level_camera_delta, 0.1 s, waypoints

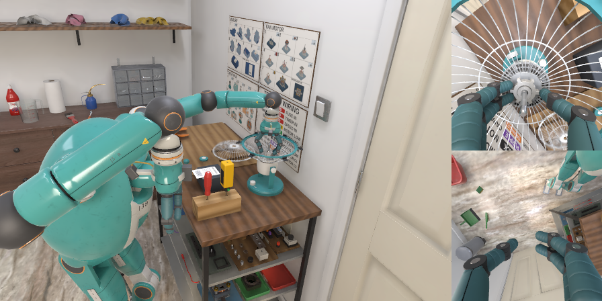R -102 434 534, 0 100 -1, -4 1 100, 28, tips 0 -23 146, 12 22 147, -12 22 146. L 211 627 1280, 0 100 1, -99 0 17, 42, tips 0 29 145, 12 -30 146, -12 -29 146. Base. Camera 821, 1 44 90, 100 -3 0

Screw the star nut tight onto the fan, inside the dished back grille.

R501500500t500500500i500500500m500500500 L500501500501499500518t500511500i500493501m500491500 B500500500
